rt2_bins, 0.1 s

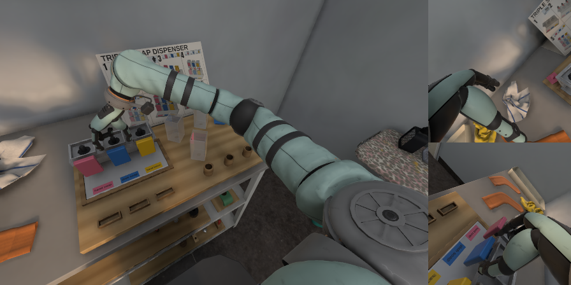R 525 11 1008, 0 0 -100, -2 100 0, 37, tips 13 5 105, 13 74 106, 5 36 58. L 498 264 1241, 0 0 -100, -100 0 0, 81, tips 13 10 103, 18 -89 104, 3 -90 105. Base. Head -31 41. Camera 130 -42 1369, 55 -39 -74, -51 -86 7

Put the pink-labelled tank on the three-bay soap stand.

0 125 114 130 128 124 141 127 128 128 128 128 128 128 128 128 128 128 128 128 128 128 128 0 128 128 128 128 128 128 128 128 128 128 128 128 128 128
